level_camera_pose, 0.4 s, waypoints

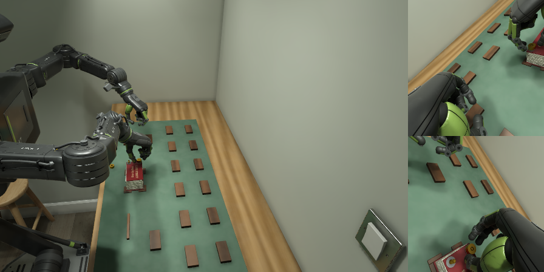R -209 683 903, 0 100 0, 71 0 71, 22, tips 15 28 124, 24 66 125, 6 65 125, -10 40 66, -22 39 59. L -255 663 1104, -6 98 -20, -96 0 28, 9, tips 18 -30 107, 18 -64 108, 7 -43 74, -10 -40 66, -21 -39 59. Base. Camera 1587, 3 53 84, 100 -6 0
R448671476500600500571500571022t500500500i500500500m500500500r500500500l500500500 L436666526494598480404500528009t500500500i500500500m500500500r500500500l500500500 B500500500

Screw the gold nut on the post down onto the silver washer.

R448671476500600500517500598023t500499500i500501500m500501500 Lt500500501m500500499
